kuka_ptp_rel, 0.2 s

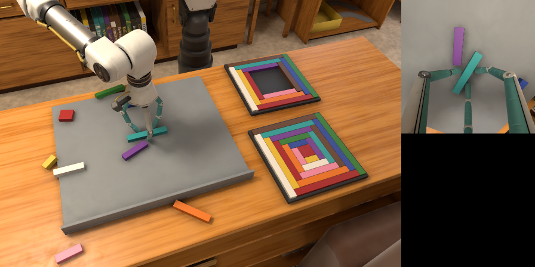R joints 120 65 -123 101 -83 77 32, 514 -335 22, 0 0 -100, -100 0 0, 38, tips 0 -25 200, 22 12 200, -22 13 199. Torso joints 253. Base. Camera 1135 -414 776, -58 24 -78, 33 94 4

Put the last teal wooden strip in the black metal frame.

GRIP(31.4)
SET_thumb({thumb_x 0.0, thumb_y 1.1, thumb_z 0.3})
